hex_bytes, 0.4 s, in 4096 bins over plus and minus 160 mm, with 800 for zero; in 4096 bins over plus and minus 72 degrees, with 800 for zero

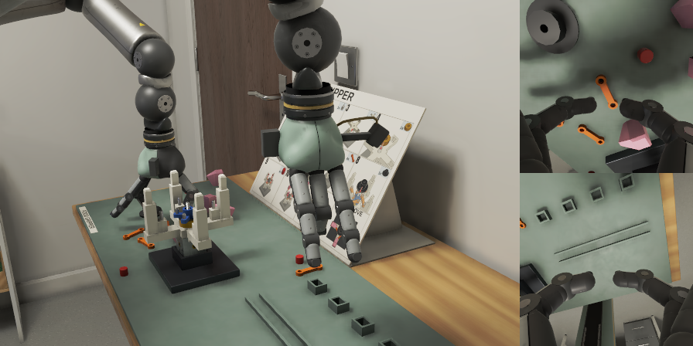R 53 298 656, 1 100 0, 18 0 -98, 17, tips 0 -21 128, 23 101 131, 0 14 129, -23 100 131. L -206 441 1063, 0 100 1, 99 0 -15, 22, tips 0 23 129, 23 -103 129, 0 -18 130, -23 -100 131. Base. Camera 479, -1 32 95, 100 4 0

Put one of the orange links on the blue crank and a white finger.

8048067FF800800800D8B8008008008008008008008008008007FF8127F67E68B180C80B7A5D508007ED8088008008008007F37FA8007F37F3800800800
